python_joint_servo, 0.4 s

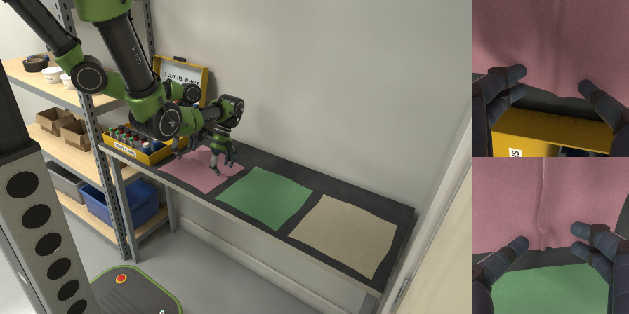R joints -3 10 72 1 -114 2, 477 -201 39, 13 0 -99, 99 1 13, 44, tips 0 -31 145, 12 29 147, -12 29 147. L joints -28 21 57 15 -106 29, 477 -10 39, 13 0 -99, -99 0 -13, 54, tips 0 38 146, 12 -33 148, -12 -33 148. Torso joints 779. Base. Camera -287 -809 718, 68 49 -54, 59 -80 2
right.servo_j([-0.045, 0.175, 1.248, 0.024, -1.986, 0.039])
right.gripper.move(0.044)
right.move_thumb(0.000, -0.031, 0.145)
right.move_index(0.012, 0.029, 0.147)
right.move_middle(-0.012, 0.029, 0.147)
left.servo_j([-0.487, 0.360, 0.989, 0.263, -1.849, 0.498])
left.gripper.move(0.054)
left.move_thumb(0.000, 0.038, 0.146)
left.move_index(0.012, -0.033, 0.148)
left.move_middle(-0.012, -0.033, 0.148)
torso.move(0.779)
base.move(0.000, 0.000, 0.000)

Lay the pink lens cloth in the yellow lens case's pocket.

right.servo_j([-0.045, 0.185, 1.222, 0.025, -1.996, 0.040])
right.gripper.move(0.048)
right.move_thumb(0.000, -0.033, 0.145)
right.move_index(0.012, 0.031, 0.147)
right.move_middle(-0.012, 0.031, 0.147)
left.servo_j([-0.481, 0.385, 0.934, 0.271, -1.846, 0.489])
left.gripper.move(0.065)
left.move_thumb(0.000, 0.042, 0.145)
left.move_index(0.012, -0.040, 0.146)
left.move_middle(-0.012, -0.041, 0.146)
